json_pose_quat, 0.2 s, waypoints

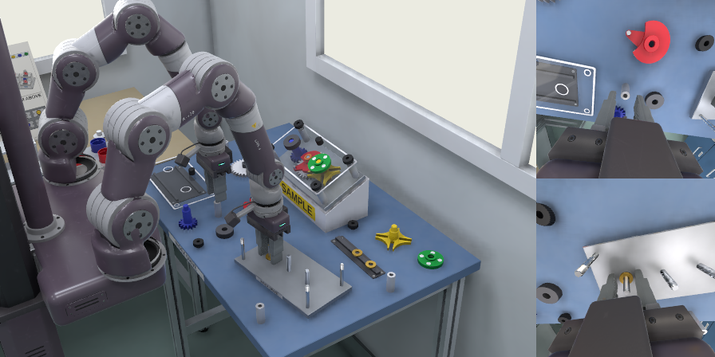R 389 -137 26, 0 0 -100, 16 -99 0, 34. L 374 95 71, 1 0 -100, 0 -100 0, 34. Base. Camera -193 -1194 998, 41 74 -54, 86 -51 -4
{"right": {"position": [0.389, -0.137, 0.026], "rotation": [0.001, -0.997, -0.082, -0.002], "gripper": 0.034}, "left": {"position": [0.374, 0.095, 0.071], "rotation": [0.001, 1.000, 0.000, 0.003], "gripper": 0.034}, "base": [0.000, 0.000, 0.000]}

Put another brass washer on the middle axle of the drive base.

{"right": {"position": [0.390, -0.137, 0.033]}, "left": {"position": [0.374, 0.095, 0.072], "rotation": [0.002, 1.000, 0.000, 0.003]}}
